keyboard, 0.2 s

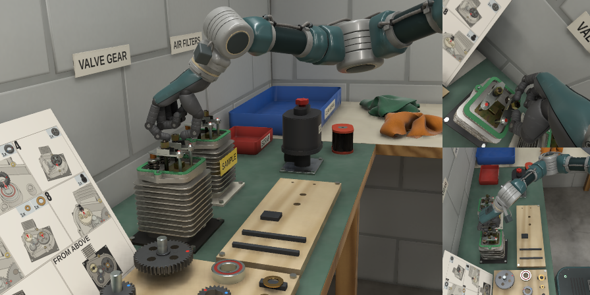R -96 246 910, 0 100 -1, -97 0 24, 7, tips 14 32 106, 22 62 108, 7 45 71, -10 41 64, -21 40 58. Base. Camera 1240, -1 28 96, 100 5 0

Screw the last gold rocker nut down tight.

> x4 thumb -3 3 0 index 2 -3 -1
